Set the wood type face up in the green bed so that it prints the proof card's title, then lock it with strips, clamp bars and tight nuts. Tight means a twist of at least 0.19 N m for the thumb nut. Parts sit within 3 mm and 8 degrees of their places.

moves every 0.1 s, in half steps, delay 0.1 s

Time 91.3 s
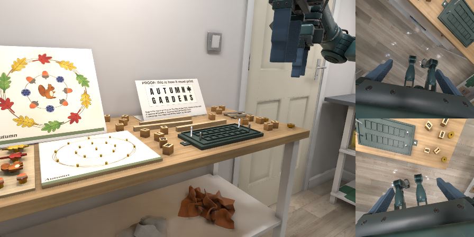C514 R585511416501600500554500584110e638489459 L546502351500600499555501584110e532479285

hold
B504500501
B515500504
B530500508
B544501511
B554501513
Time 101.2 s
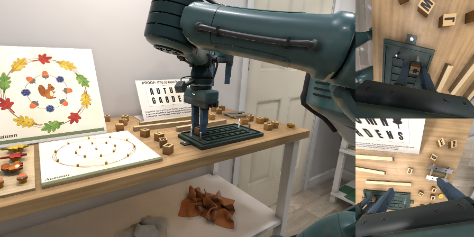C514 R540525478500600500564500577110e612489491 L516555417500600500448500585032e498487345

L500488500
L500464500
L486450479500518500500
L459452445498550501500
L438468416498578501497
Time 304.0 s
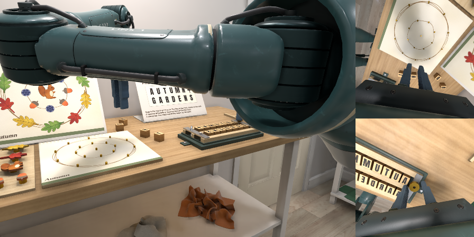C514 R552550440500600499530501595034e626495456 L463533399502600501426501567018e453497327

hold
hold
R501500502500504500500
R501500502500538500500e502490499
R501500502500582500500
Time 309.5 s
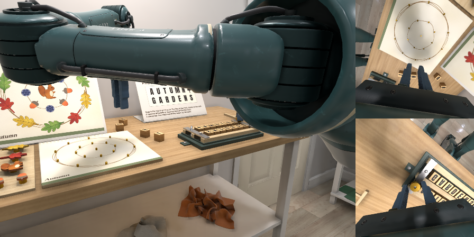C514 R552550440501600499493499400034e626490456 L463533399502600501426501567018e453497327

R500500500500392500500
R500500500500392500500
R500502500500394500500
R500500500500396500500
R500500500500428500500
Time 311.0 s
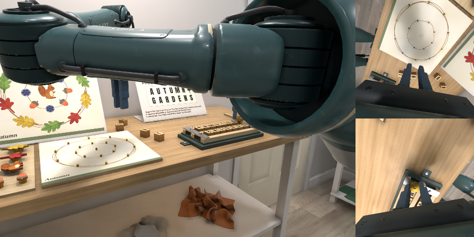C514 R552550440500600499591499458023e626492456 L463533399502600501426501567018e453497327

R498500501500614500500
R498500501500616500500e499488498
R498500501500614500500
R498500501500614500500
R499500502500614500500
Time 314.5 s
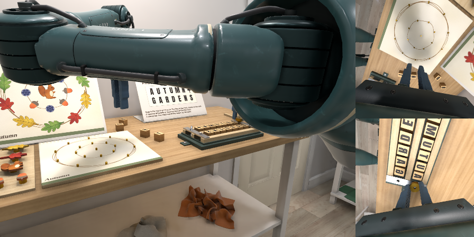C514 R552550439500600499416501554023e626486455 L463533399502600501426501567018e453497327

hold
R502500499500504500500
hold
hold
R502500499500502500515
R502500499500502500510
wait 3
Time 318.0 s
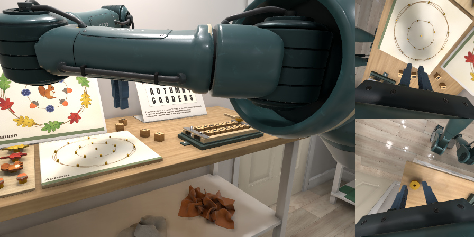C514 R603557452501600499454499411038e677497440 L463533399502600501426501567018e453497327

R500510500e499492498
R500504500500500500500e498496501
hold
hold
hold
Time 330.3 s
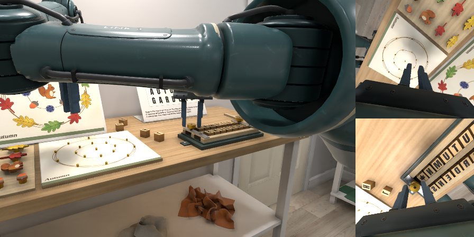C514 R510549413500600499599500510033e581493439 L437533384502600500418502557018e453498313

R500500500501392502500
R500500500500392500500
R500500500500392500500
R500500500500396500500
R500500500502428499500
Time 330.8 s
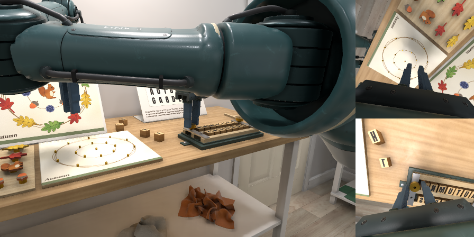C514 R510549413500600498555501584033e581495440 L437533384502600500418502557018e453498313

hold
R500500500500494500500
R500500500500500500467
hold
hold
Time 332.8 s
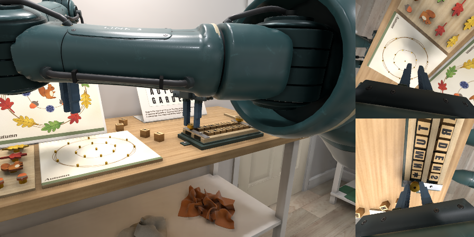C514 R510550413500600499573500432024e581491439 L437533384502600500418502557018e453498313

R498500501500614500500
R498500501500614500500
R498500501500616500500
R498500501500614500500
R498500501500614500500
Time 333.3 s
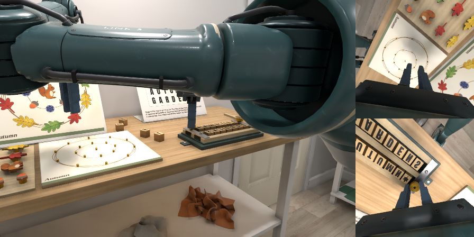C514 R510550413500600500489500401024e581488438 L437533384502600500418502557018e453498313

R498500501500614500500
R498500501500616500500
R498500501500614500500
R498500501500614500500
R498500501500614500500
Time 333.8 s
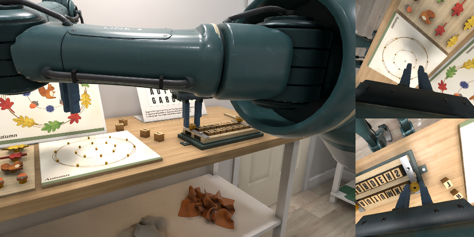C514 R510550413501600499405501469024e580485438 L437533384502600500418502557018e453498313

R498500501500616500500e500478494
R498500501500614500500
R498500501500612500500 L500502500
R498500501500588500500
R498500501500556500500
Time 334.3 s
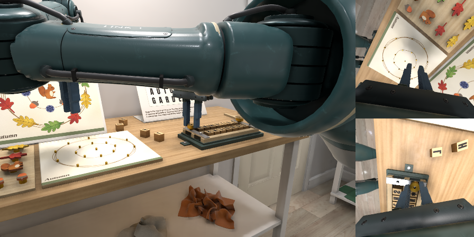C514 R510550413500600499425501566024e580481436 L437533384502600500418502557018e453498313

R498500501500528500500
hold
hold
R498500501500500500515
R498500501500500500509
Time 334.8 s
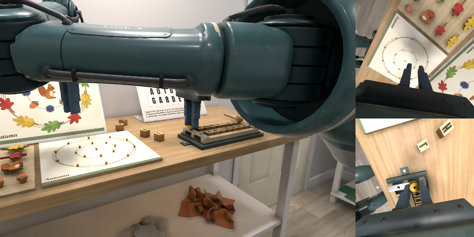C514 R510550413500600499446501584024e580479436 L437533384502600500418502557018e453498313

hold
hold
R502500499500496500500
R502500499500464500500
R500500500500422500500
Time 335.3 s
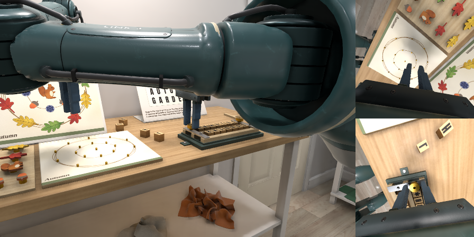C514 R509550413500600499446501584033e580479435 L437533384502600500418502557018e453498313

R500500500500398500500
R500500500500392500500
R500500500500392500500
R500500500500394500500
R501500502501394502500
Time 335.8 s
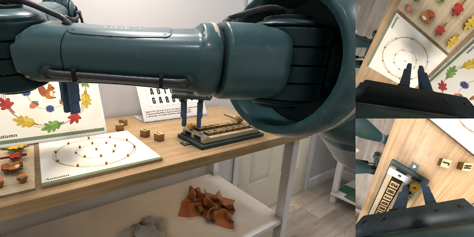C514 R510550413501600499401501514033e580483437 L437533384502600500418502557018e453498313

R500500500501392502500
R500500500500392500500
R500500500502392499500
R498500501501392502500
R500502500500392500500
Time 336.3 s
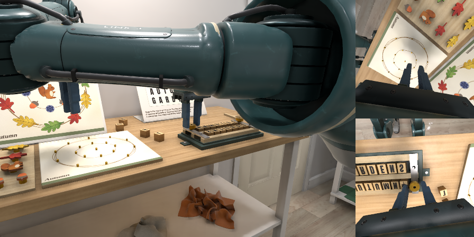C514 R509550413500600500433500425033e580487438 L437533384502600500418502557018e453498313

R500502500500392500500
R500500500500394500500
R500500500500394500500
R500500500501392502500
R500500500501392502500
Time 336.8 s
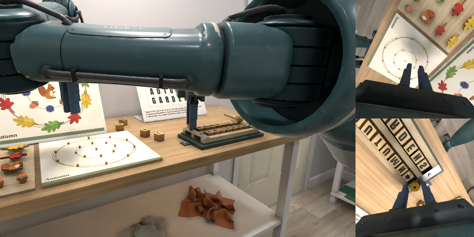C514 R509550413500600499525499403033e581490439 L437533384502600500418502557018e453498313

R500500500500394500500
R500500500500392500500
R500500500500392500500
R500500500500392500500
R500500500500392500500
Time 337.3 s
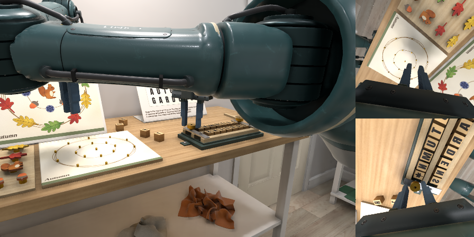C514 R509550413500600499594500467033e581492439 L437533384502600500418502557018e453498313

R500500500501392502500
R500500500501392502500
R500500500500394500500
R500500500502394499500
R500500500502392499500
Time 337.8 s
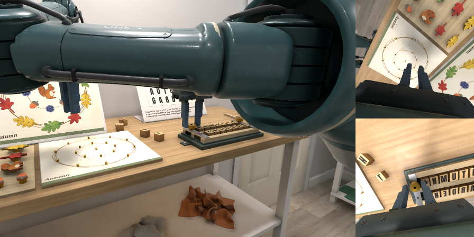C514 R509550413500600498580501560033e581494440 L437533384502600500418502557018e453498313

R502500499500394500500
R500500500500428500500
R500500500500470500500
hold
R500500500500500500467
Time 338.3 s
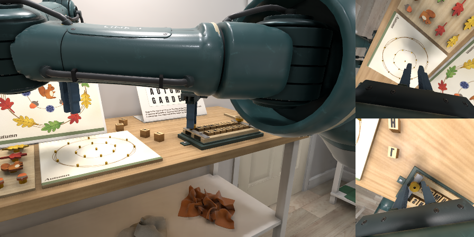C514 R510550413500600499521501598033e580495439 L437533384502600500418502557018e453498313

hold
hold
hold
R500500500500504500500
R500500500500538500500
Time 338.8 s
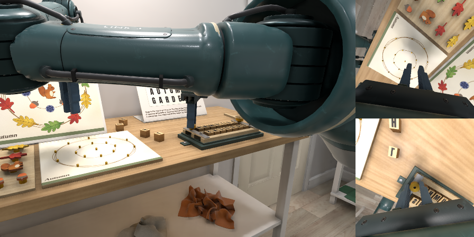C514 R510550413500600499521501598024e580495439 L437533384502600500418502557018e453498313

R500500500500582500500
R500500500500608500500
R500500500500612500500
R500500500500614500500e502488499
R498500501500614500500
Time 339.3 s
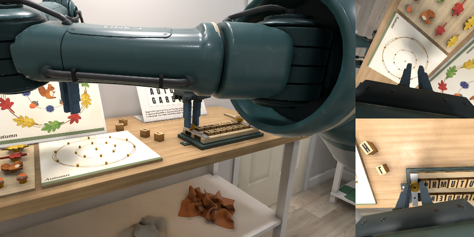C514 R510550413500600499579501562024e581494440 L437533384502600500418502557018e453498313

R498500501500614500500
R498500501500614500500
R498500501500616500500
R498500501500616500500
R498500501500614500500
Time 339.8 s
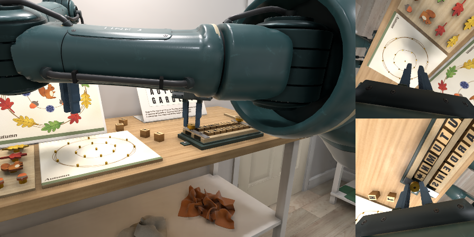C514 R510550413500600499593500463024e581492439 L437533384502600500418502557018e453499313

R498500501500614500500
R498500501500614500500
R498500501500614500500
R498500501500614500500 L500500500
R498500501500616500500
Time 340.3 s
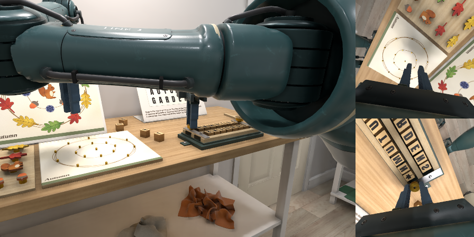C514 R510550413500600500515500401024e581490439 L437533384502600500418502557018e453499313

R498500501500614500500
R498500501500614500500
R500500500500614500500e501480496
R500500500500614500500
R500500500500614500500
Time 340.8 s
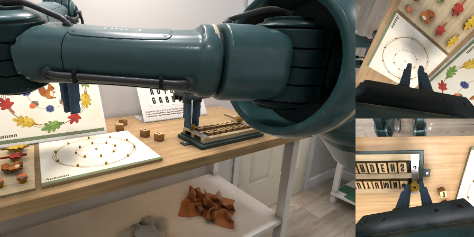C514 R510550413501600500422500437023e580486438 L437533384502600500418502557018e453498313

R498500501500614500500
R498500499500614500500
R498500499500616500500
R498500499498614501500
R498500499498612501500
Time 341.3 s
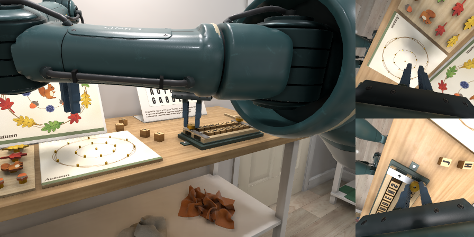C514 R510550413501600499407501536023e580482437 L437533384502600500418502557018e453498313

R498500499500584500500
R498500499500548500500
R498500499500520500500
hold
hold
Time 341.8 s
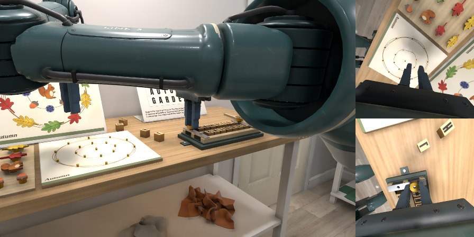C514 R510550413501600499446501584023e580480436 L437533384502600500418502557018e453498313

R498500499498498501514
R498500499498498501511
hold
hold
R500500500500496500500
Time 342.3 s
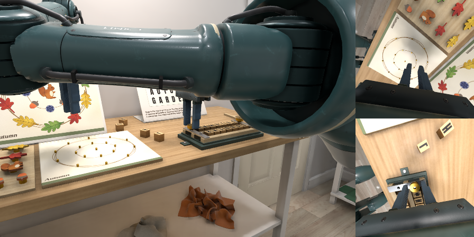C514 R509550413500600498446501584034e580480436 L437533384502600500418502557018e453498313

R500500500502464499500
R500500500502424499500
R500500500500400500500
R501500502500394500500
R501500502501392502500
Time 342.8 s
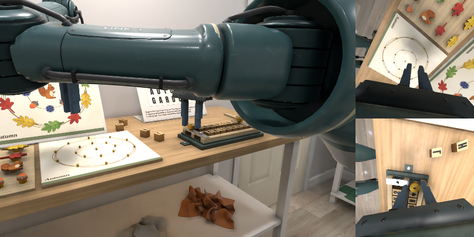C514 R509550413501600499414501551034e580482436 L437533384502600500418502557018e453498313

R500500500500392500500
R500500500500392500500
R500500500500392500500
R502502499501392502500
R500500500501392502500
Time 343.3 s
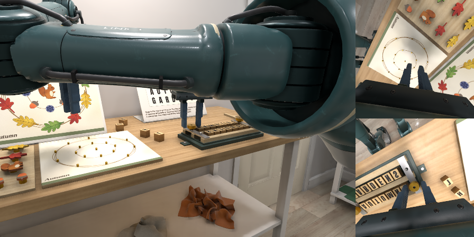C514 R510550413501600499410500457034e580486438 L437533384502600500418502557018e453498313

R498500501500394500500
R500500500500394500500
R500500500500392500500
R501500502501392502500
R500502500501392502500
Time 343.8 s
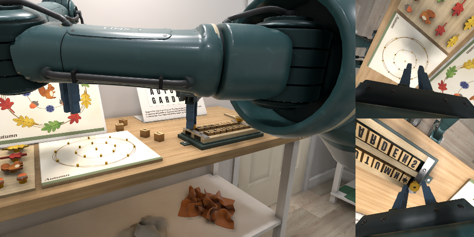C514 R510550413500600499486499401034e581489439 L437533384502600500418502557018e453498313

R500500500500394500500
R499500498502392499500
R500500500500392500500
R500500500500392500500
R500500500501394502500
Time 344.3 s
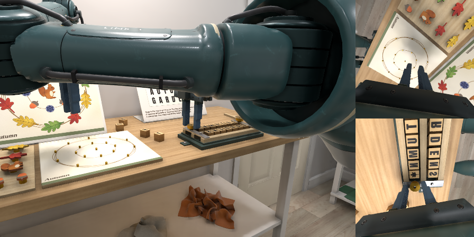C514 R509550413500600500568500427034e581492439 L437533384502600500418502557018e453498313

R499500498501392502500
R500500500500392500500
R501500502502392499500
R500500500500392500500
R500500500500394500500
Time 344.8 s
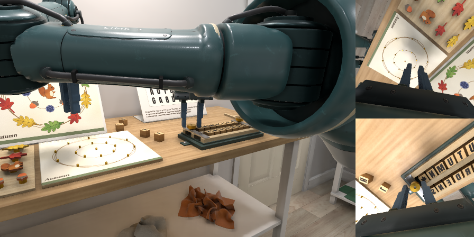C514 R509550413500600499597501525034e581494440 L437533384502600500418502557018e453498313

R500500500500394500500
R500500500500392500500
R500500500500394500500
R500500500500428500500
R500500500500470500500
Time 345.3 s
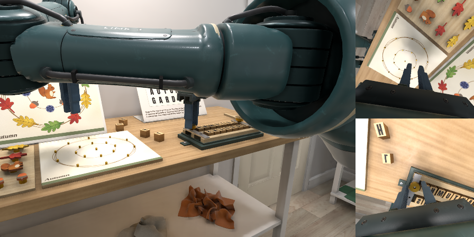C514 R510550413500600498542501591034e581495440 L437533384502600500418502557018e453498313

hold
R500500500500500500466
hold
hold
hold
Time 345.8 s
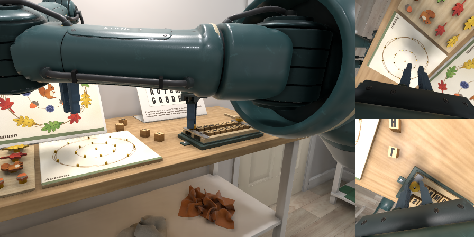C514 R510550413500600498521502598024e580496440 L437533384502600500418502557018e453498313

R500500500500504500500
R500500500500538500500
R500500500500582500500
R500500500500606500500
R500500500500612500500e502484499
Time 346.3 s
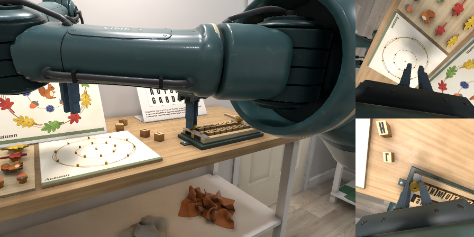C514 R510550413500600498539501592023e581495440 L437533384502600500418502557018e453498313

R500500500500614500500
R500500500500614500500
R500500500500614500500
R498500501499614498500
R498500501499616498500
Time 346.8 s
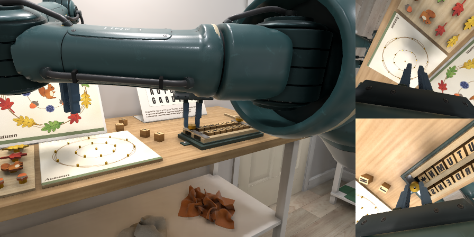C514 R510550413499600499600501504023e581492440 L437533384502600500418502557018e453499313

R498500501500616500500
R498500501500614500500
R498500501500614500500
R498500501500614500500
R498500501500614500500
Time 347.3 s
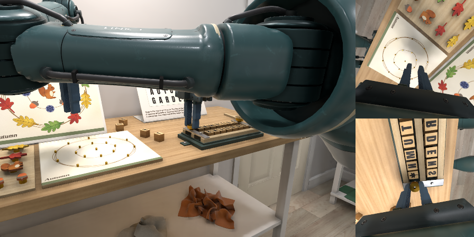C514 R510550413500600500554500416023e581490439 L437533384502600500418502557018e453498313

R498500501500614500500
R498500501500616500500
R498500501500616500500
R498500501500614500500
R498500501498614501500
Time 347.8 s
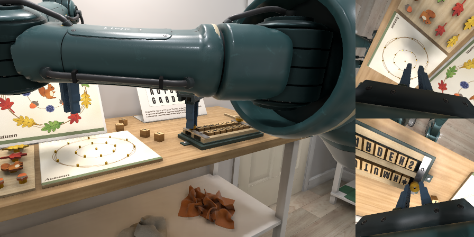C514 R510550413500600500463500407023e581488438 L437533384502600500418502557018e453498313

R498500501498614501500
R498500501500614500500
R498500501500614500500
R498500501500614500500
R498500501500616500500
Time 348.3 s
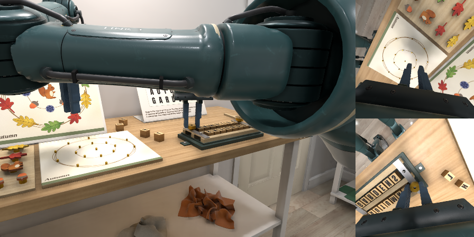C514 R510550413501600500400501495023e580485437 L437533384502600500418502557018e453499313

R498500501498616501500
R498500501498612501500
R498500501500582500500
R498500501500546500500
R500500500500518500500
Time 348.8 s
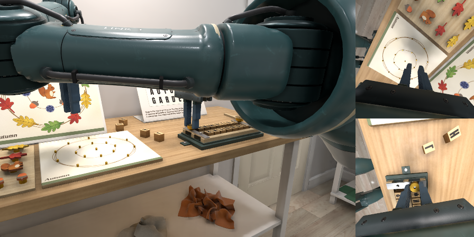C514 R510550413500600499438501579023e580481436 L437533384502600500418502557018e453499313

hold
hold
R500500500500500500515
R500500500500500500511
hold
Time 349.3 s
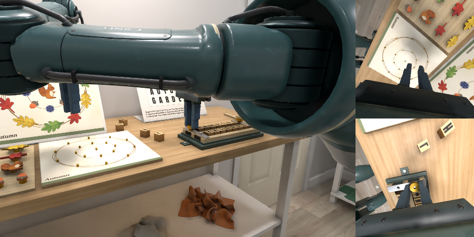C514 R510550413500600499445501584027e580481436 L437533384502600500418502557018e453499313

hold
R500500500500496500500
R500500500500464500500
R500500500500424500500
R500500500500400500500
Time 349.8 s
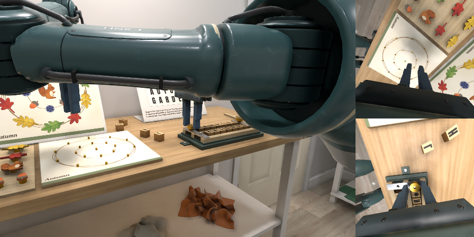C514 R510550413500600499431501573034e580481436 L437533384502600500418502557018e453498313

R501500502500394500500
R500500500500392500500
R501500502500392500500
R498500501501392502500
R500500500501392502500
